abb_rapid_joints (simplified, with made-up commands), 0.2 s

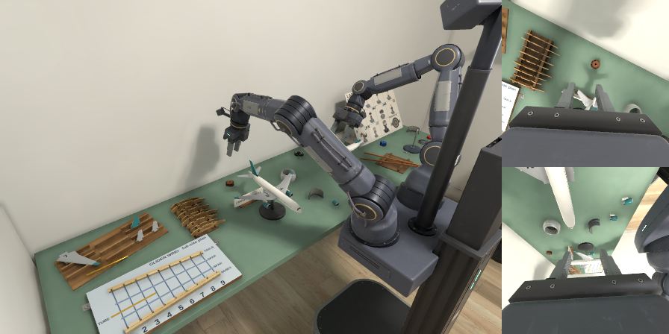R joints -2 20 6 105 18 55 86, 427 -74 227, -2 60 -80, -100 -2 0, 55. L joints 15 38 20 66 -40 66 -151, 622 325 218, 24 9 -97, 34 -94 0, 39. Torso joints 511. Base. Camera -330 934 848, 68 -50 -53, -60 -80 -1
T_ROB_R: MoveAbsJ [-2.2,20.1,5.9,105.2,18.0,54.7,86.2], v10, fine, tool0;
T_ROB_R: g_MoveTo 54.8;
T_ROB_L: MoveAbsJ [15.4,38.2,19.6,66.2,-39.9,66.1,-151.1], v10, fine, tool0;
T_ROB_L: g_MoveTo 38.7;
Set_torso [511.4];
Set_base [0.0,0.0,0.0];

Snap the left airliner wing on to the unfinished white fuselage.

Set_base [1.0,56.8,0.5];
